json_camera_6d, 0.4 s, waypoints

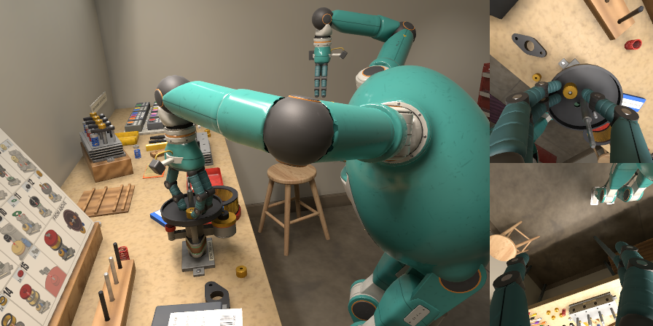R 275 -265 1405, 7 93 37, -26 38 -89, 126, tips 0 -75 146, 12 74 147, -12 74 147. L -113 90 818, 7 93 37, -79 -18 58, 30, tips 0 24 145, 12 -23 146, -12 -23 147. Base. Camera 1374, -6 -93 -37
{"right": {"position": [0.275, -0.265, 1.405], "rotation": [0.962, 0.040, -0.269, -0.264, 0.376, -0.888], "gripper": 0.126, "thumb": [0.000, -0.075, 0.146], "index": [0.012, 0.074, 0.147], "middle": [-0.012, 0.074, 0.147]}, "left": {"position": [-0.113, 0.090, 0.818], "rotation": [-0.604, 0.334, -0.723, -0.794, -0.177, 0.582], "gripper": 0.030, "thumb": [0.000, 0.024, 0.145], "index": [0.012, -0.023, 0.146], "middle": [-0.012, -0.023, 0.147]}, "base": [0.000, 0.000, 0.000]}

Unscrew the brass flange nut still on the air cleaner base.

{"right": {"position": [0.275, -0.265, 1.405], "rotation": [0.962, 0.041, -0.269, -0.264, 0.376, -0.888], "gripper": 0.126, "thumb": [0.000, -0.075, 0.146], "index": [0.012, 0.074, 0.147], "middle": [-0.012, 0.074, 0.147]}, "left": {"position": [-0.113, 0.094, 0.820], "rotation": [-0.604, 0.334, -0.724, -0.794, -0.178, 0.581], "gripper": 0.026, "thumb": [0.000, 0.020, 0.145], "index": [0.012, -0.019, 0.147], "middle": [-0.012, -0.018, 0.147]}, "base": [0.000, 0.000, 0.000]}
